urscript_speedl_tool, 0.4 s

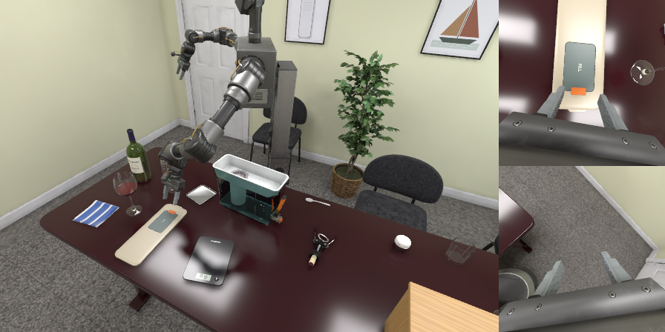R -501 531 1896, -45 89 8, -44 -29 85, 70. L -382 875 947, -23 91 -34, -83 0 56, 62. Base. Camera 1722, 1 57 82, 100 -2 0

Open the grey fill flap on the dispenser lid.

speedl(in_tool([0.000, 0.000, 0.000, 0.00, 0.00, 0.00]), a=5) # right
rq_move(93) # right
speedl(in_tool([-0.018, 0.001, 0.027, 0.12, -0.15, -0.30]), a=5) # left
rq_move(111) # left
set_base([0.000, 0.000, 0.000])
